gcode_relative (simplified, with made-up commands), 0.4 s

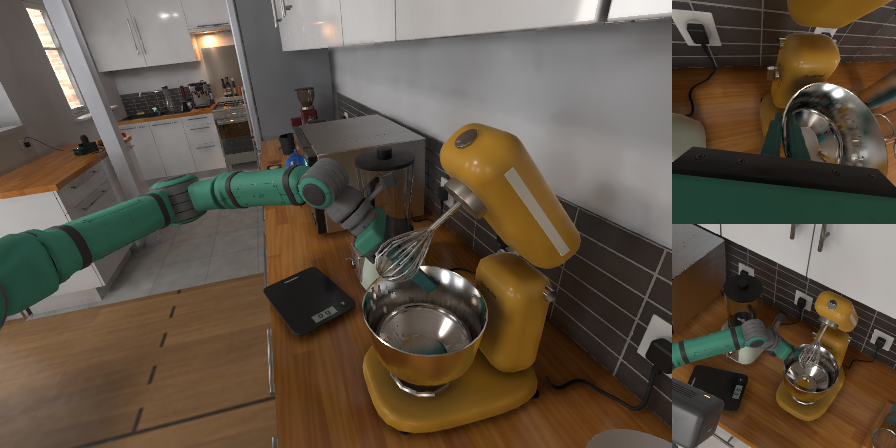R 760 59 163, 60 -33 -73, -36 -92 12, 9. Camera 520 -423 581, 14 87 -47, 97 -21 -10

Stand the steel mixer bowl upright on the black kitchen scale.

G91 G1 X-19.0 Y8.3 Z8.4 A-3.4 B2.4 C-0.3 S0.0
